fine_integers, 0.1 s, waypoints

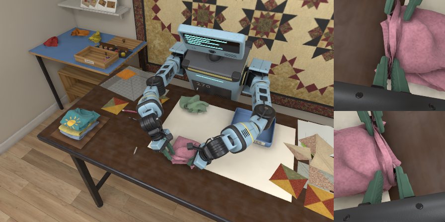R 683 0 31, -2 50 -86, 100 1 -2, 24. L 673 98 23, -3 -52 -85, -100 -6 7, 8. Base. Camera 1247 284 900, -65 -35 -68, -46 89 -1
68266,2,3071,-19139,-19204,-4979,2390,67263,9787,2273,19717,-18169,4791,814,0,0,0

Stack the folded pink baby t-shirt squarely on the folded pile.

68435,-45,3496,-19632,-18605,-4801,3397,67152,9694,1667,19751,-18202,4651,603,11,-54,0
